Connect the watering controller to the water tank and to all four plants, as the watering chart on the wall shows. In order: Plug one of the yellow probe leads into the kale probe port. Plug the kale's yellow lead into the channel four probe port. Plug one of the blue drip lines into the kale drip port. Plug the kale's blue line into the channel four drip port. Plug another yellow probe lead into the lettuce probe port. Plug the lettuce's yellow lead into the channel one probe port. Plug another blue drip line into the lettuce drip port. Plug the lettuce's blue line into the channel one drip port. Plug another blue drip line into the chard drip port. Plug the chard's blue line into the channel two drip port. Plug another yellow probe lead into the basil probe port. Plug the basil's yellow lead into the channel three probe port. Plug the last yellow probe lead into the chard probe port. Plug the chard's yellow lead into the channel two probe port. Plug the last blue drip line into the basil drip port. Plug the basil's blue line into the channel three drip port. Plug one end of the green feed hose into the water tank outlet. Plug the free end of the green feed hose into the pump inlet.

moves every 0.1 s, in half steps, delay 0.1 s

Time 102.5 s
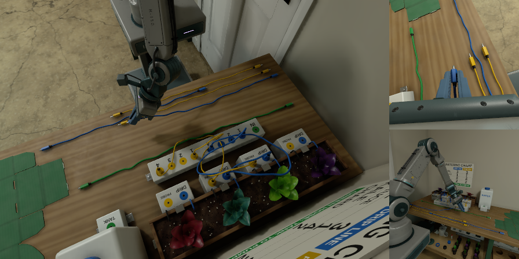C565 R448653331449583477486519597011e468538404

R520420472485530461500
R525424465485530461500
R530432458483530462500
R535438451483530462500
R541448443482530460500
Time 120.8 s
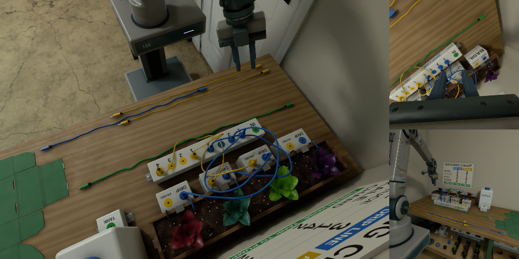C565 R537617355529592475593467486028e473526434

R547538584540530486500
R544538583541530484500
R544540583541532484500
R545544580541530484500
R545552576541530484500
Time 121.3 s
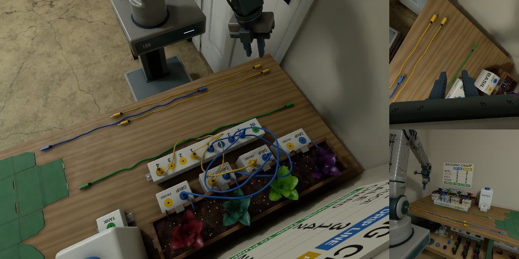C565 R549627376538593499579467449028e477527432

R542560569539530485500
R537568560539530485500
R533576551541530484500
R528586537541532484500
R524592526539532485500
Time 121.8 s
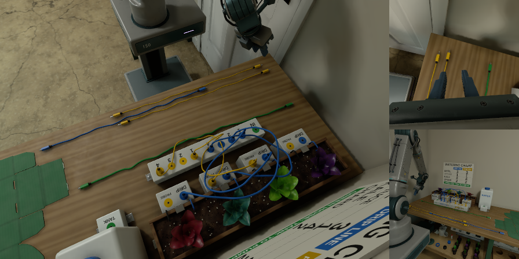C565 R559644393553583518558481420028e483534421

R520596517539530485500
R513594509536526486500
R510578502522516491500
R507554501
R504526503
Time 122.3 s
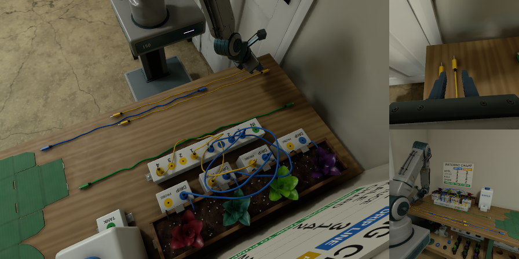C565 R563666396565571527538500407028e488549400

hold
hold
hold
R511502504
R522506509500498500500
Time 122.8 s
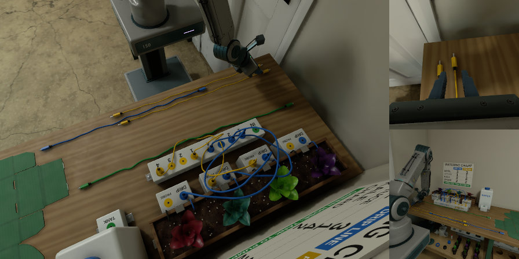C565 R564668396566571527538500408028e489550400

R534508514
R537510515500496500500
R534516514500496500500
R530524514
R520524508
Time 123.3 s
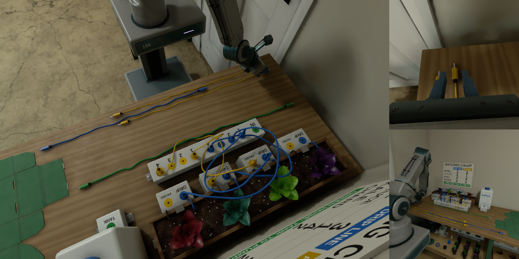C565 R573672400565571529541500409028e495554399

R508522503
R502518499
R500514500
hold
R500504500
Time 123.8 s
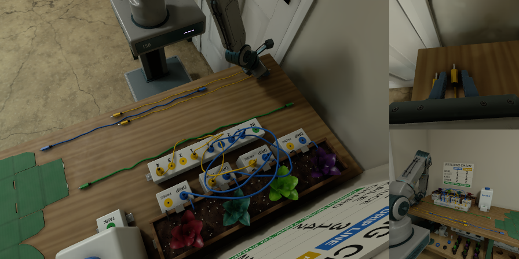C565 R574675400565570529541500409028e497557397

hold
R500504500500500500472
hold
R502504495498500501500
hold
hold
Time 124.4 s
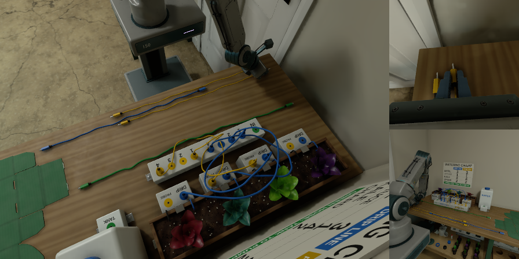C565 R574675400565570530541500409012e497557397

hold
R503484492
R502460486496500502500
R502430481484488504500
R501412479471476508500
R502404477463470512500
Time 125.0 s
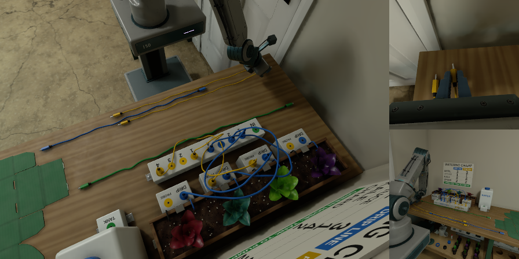C565 R574666397562574527546494411012e495548406

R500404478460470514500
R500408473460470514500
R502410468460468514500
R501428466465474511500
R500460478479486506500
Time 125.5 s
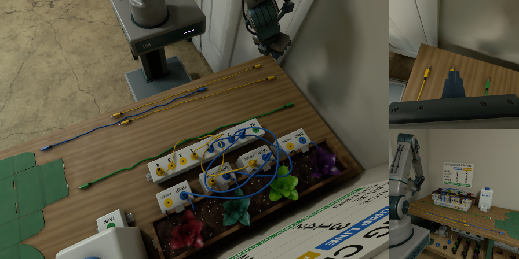C565 R574642390547587514570473433000e493536425

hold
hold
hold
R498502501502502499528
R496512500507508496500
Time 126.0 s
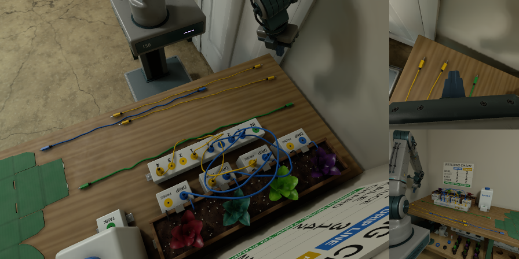C565 R574639388545589510572471437000e493535426

R493526499515514495500
R487544497525524492500
R485558497532532488500
R483564497537538485500
R481564498537538485500
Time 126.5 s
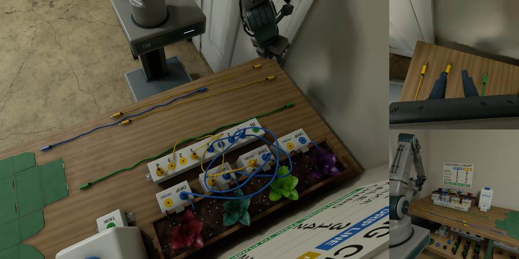C565 R571649388554583517556480420028e492540415

R481564498537536485500
R481564498536534486500
R483560497523522493500
R487550500510510497500
R494528501
